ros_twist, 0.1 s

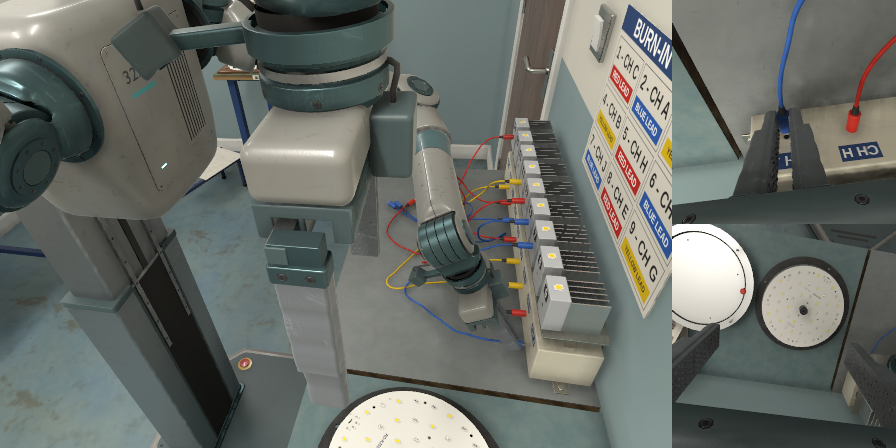R 463 -332 474, 0 0 -100, 0 100 0, 128. L 665 -21 49, 49 0 -87, 0 100 0, 11. Base. Camera 522 -538 720, -22 75 -62, 97 21 -9

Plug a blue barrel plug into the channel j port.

right_twist: {linear: {x: 0.000, y: 0.000, z: 0.000}, angular: {x: 0.00, y: 0.00, z: 0.00}}
right_gripper: {position: 0.128}
left_twist: {linear: {x: 0.025, y: 0.001, z: 0.003}, angular: {x: 0.00, y: 0.00, z: 0.00}}
left_gripper: {position: 0.000}
cmd_vel: {linear: {x: 0.000, y: 0.000}, angular: {z: 0.00}}
